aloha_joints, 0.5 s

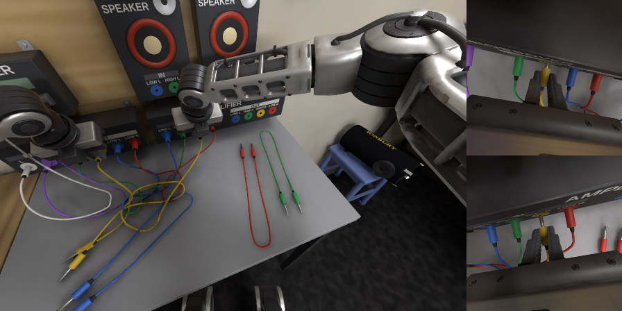R joints 96 -1 -108 78 76 -60 66, 514 101 889, 40 16 -90, 35 -94 -1, 12. L joints 88 78 -97 122 62 -73 70, 426 354 889, 38 14 -92, 35 -94 0, 12. Torso joints 374. Base. Head 0 49. Camera 117 0 1244, 66 0 -75, 0 -100 0
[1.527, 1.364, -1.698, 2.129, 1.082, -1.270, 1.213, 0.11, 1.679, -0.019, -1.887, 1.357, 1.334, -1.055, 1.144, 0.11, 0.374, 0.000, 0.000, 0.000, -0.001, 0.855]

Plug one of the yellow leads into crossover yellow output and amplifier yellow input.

[1.519, 1.314, -1.687, 2.011, 1.089, -1.233, 1.155, 0.00, 1.637, -0.084, -1.868, 1.161, 1.359, -1.040, 1.017, 0.00, 0.375, -0.001, 0.000, -0.001, -0.001, 0.854]
